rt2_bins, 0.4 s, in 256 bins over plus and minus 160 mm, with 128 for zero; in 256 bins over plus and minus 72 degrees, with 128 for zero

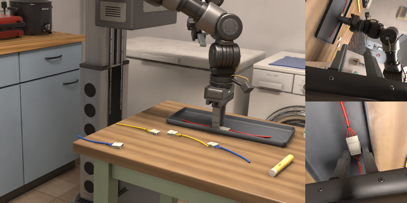R 578 -387 17, 0 0 -100, 5 -100 0, 27. L 410 -154 233, 53 -76 -37, 21 -31 93, 36. Camera 1032 -1566 442, -48 83 -28, 86 51 4

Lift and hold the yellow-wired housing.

0 128 128 135 128 128 128 193 128 128 128 128 128 128 171
